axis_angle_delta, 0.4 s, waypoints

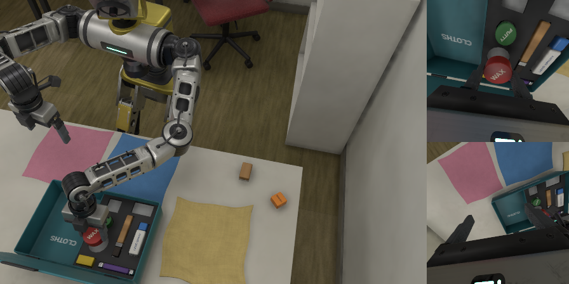R 458 -16 310, 0 0 -100, 0 100 0, 110. L 620 180 125, 21 5 -98, -19 98 1, 57. Base. Camera 833 647 1132, -52 -22 -82, -39 92 0

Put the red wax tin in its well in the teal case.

right position: 0.0 0.0 0.0
left position: 0.2 -0.2 -2.1; rotation: -0.16 -0.99 -0.01 0.2; gripper: 5.2
base: 0.0 0.0 0.0
